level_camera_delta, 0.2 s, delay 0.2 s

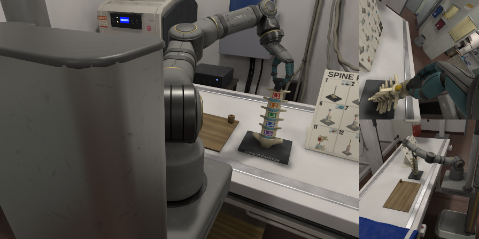R 317 246 732, 1 100 0, 39 -1 -92, 25, tips 13 21 104, 20 58 105, 5 58 105. Base. Camera 515, 0 47 88, 100 -1 0

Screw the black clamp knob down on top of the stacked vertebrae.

R500499500500454500504t500499500i500503500m500502500
